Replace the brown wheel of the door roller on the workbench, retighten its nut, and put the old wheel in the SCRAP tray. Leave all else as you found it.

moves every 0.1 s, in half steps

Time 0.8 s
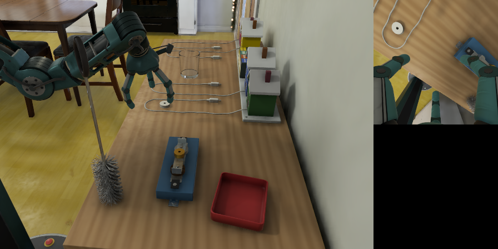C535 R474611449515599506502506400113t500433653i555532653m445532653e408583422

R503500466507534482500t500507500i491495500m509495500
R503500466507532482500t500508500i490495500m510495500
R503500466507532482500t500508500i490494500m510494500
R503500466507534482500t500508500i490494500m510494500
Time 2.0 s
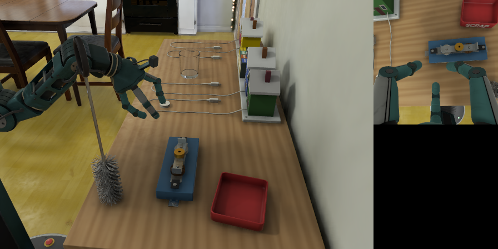C535 R477610427552585497442533425050t500461651i527515651m473515651e382602416

R505500467507534482500t500509498i491495497m509495497
R505500467507532482500t500501501i506504502m494504502
R505502467507532482500
R505502467507534482500
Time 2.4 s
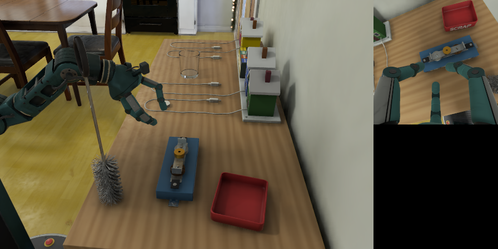C535 R478610420561579488431545443052t500464652i529517652m471517652e375606416

R506500468507534482500
R505500470506532484500
R503500471506530487500
R504500477505524488500
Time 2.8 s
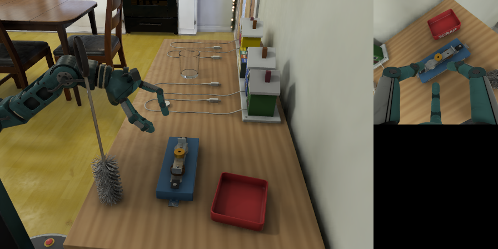C535 R479610413565573477425555462055t500464652i531518652m469518652e370607417

R503500484503516490500
R501500493502508494500
hold
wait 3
R498500499
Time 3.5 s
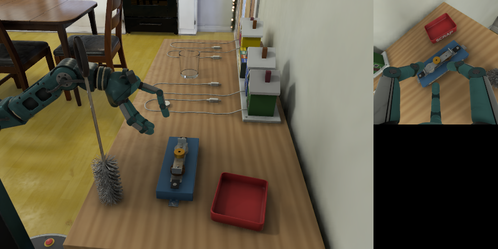C535 R479610412566571475426558467055t500464652i531518652m469518652e369608417

R500500497500502500500
B500500501
R500500497 B500500503
B500500504
